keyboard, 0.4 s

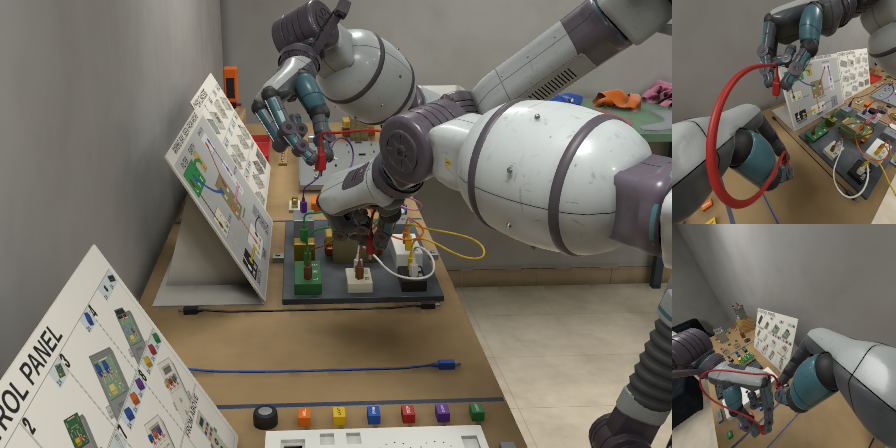R -30 274 1072, 45 71 -55, -78 1 -63, 0, tips 22 44 153, 24 73 155, 9 55 83. L 45 390 1033, 21 84 50, 94 -4 -33, 0, tips 21 -43 153, 25 -69 155, 9 -55 79. Base. Camera 582, 0 34 94, 100 0 0

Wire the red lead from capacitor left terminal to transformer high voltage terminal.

R> a8 f26 w91 i1 e3 l1 L> a9 r1 w82 e2 j1
